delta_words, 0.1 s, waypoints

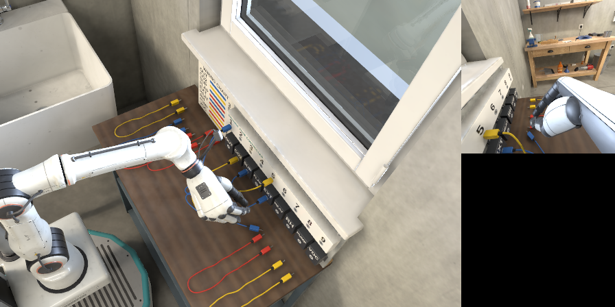R 110 1066 523, 63 76 15, 23 0 -97, 0, tips 22 54 177, 23 77 179, 9 62 106, -14 57 93, -30 56 85. Base. Camera 1248, 5 83 55, 100 -7 0

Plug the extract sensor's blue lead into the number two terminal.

R right 3 down 20 away 1 ccw 1t500504500i500496500m500500500r500501500l500500499 B500500500
